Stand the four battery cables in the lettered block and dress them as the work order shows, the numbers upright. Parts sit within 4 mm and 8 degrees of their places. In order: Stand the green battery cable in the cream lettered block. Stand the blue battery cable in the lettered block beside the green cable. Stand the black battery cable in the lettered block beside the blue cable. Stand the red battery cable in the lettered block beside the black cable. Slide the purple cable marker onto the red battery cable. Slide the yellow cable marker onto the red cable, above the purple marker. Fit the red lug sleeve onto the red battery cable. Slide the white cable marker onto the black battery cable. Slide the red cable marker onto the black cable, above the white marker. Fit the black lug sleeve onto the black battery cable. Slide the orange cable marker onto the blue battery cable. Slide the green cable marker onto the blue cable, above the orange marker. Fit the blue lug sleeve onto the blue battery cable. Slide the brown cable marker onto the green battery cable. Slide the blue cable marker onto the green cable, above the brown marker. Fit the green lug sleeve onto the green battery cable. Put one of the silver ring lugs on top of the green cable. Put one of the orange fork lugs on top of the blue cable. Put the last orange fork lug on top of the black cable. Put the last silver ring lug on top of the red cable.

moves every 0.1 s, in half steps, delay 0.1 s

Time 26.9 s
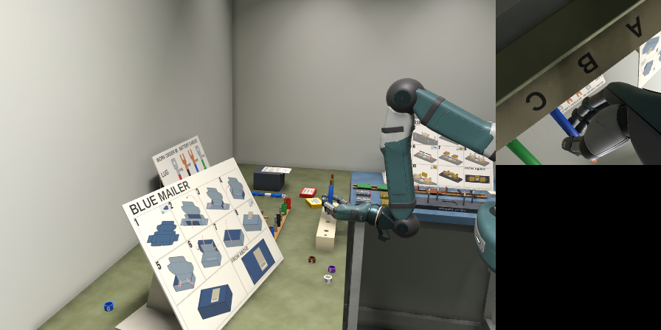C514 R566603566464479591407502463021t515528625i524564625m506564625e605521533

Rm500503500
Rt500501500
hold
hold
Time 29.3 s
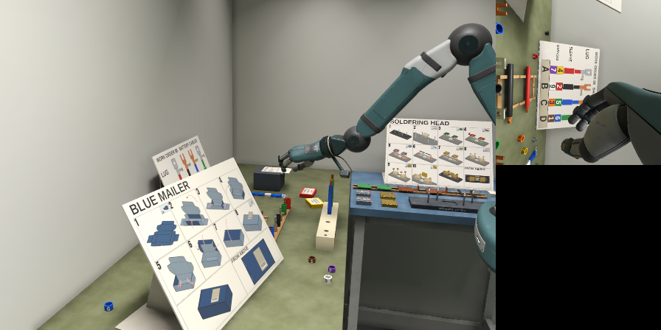C514 R531582574472569567404477484022t515529625i524565625m506566626e631489516

R446522510464512496500
R446524510466512494500
R446526512466514494500
R446526514466516494500
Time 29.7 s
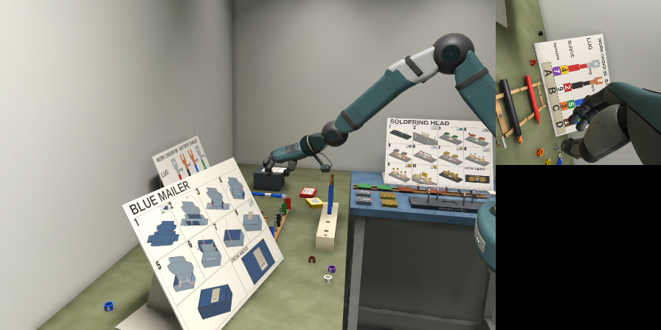C514 R520588576481585549402479499022t515529625i524565625m506566626e623495520

R442526513468518494500
R440528515468518494500
R438534515470518494500
R440538515472518495500
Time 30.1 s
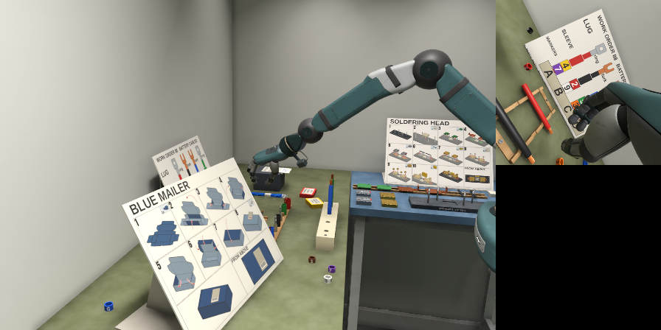C514 R509594578490594533402485514022t515529625i524565625m506566626e613506525

R454538511478516495500
R475534507484512496500
R490518503
hold
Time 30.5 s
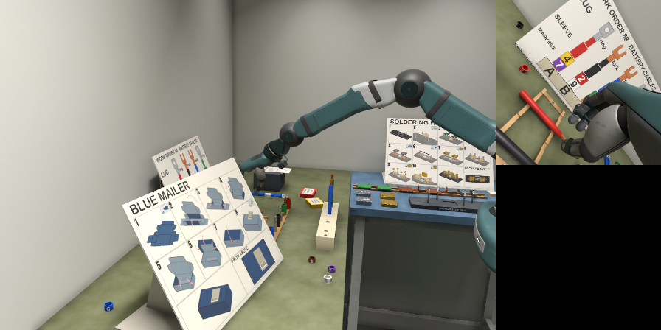C514 R503601580496598522403490524022t515529625i524565625m506566626e606515528

R500500498
hold
R500500500 B499500500
B492500500
